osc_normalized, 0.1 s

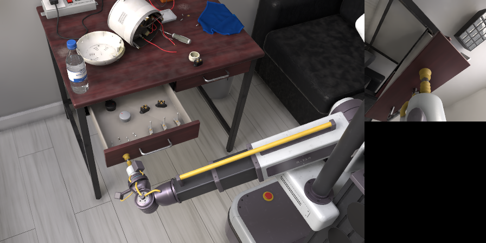R 379 646 22, 100 1 0, 0 82 57, 0. Camera -392 863 1155, 57 -31 -76, -42 -90 6

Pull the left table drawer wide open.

[-0.067, 0.000, 0.000, 0.000, 0.000, 0.000, 1.00]
